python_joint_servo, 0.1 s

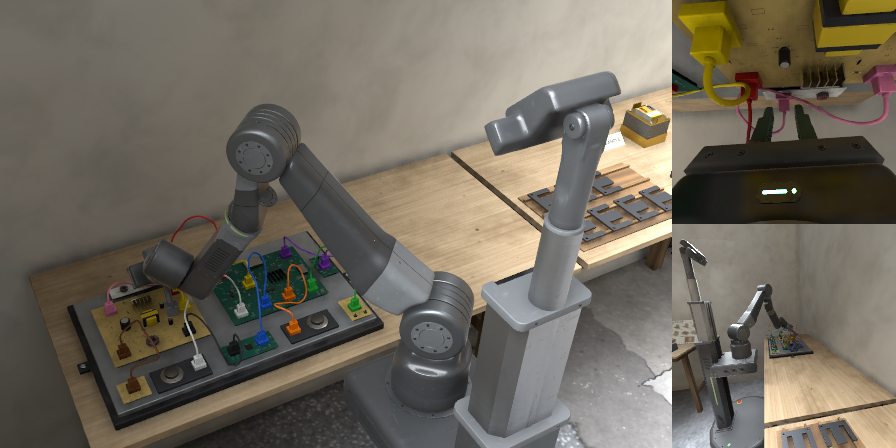R joints -46 53 95 -96 33 -49, 579 372 74, 73 -2 -68, -1 100 -4, 30. Torso joints 444. Base. Camera -741 671 1206, 69 -39 -61, -48 -88 2
arm.servo_j([-0.800, 0.920, 1.662, -1.684, 0.574, -0.850])
arm.gripper.move(0.030)
torso.move(0.444)
base.move(0.000, 0.000, 0.000)

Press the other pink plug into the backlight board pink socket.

arm.servo_j([-0.869, 0.856, 1.624, -1.305, 0.628, -1.200])
